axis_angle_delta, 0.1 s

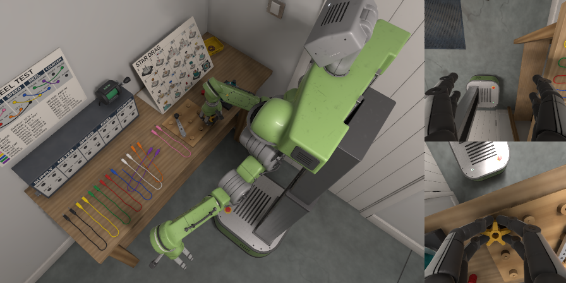R 430 -20 31, 0 1 -100, 31 95 1, 3, tips 18 -10 145, 18 9 145, -18 18 146, -18 -18 146. L 151 567 152, 1 -1 -100, 100 0 1, 126, tips 18 74 147, 18 -74 147, -18 -74 147, -18 74 147. Base. Camera -26 639 1309, 26 -39 -88, -79 -62 4

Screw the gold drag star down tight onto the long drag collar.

right position: 0.0 0.0 0.4; gripper: 0.0; thumb: 0.0 0.9 -0.5; index: 0.0 -1.4 -0.6; middle: 0.0 -2.0 -0.8; ring: 0.0 2.2 -0.8
left position: 0.0 0.0 0.0
base: 0.0 0.0 0.0
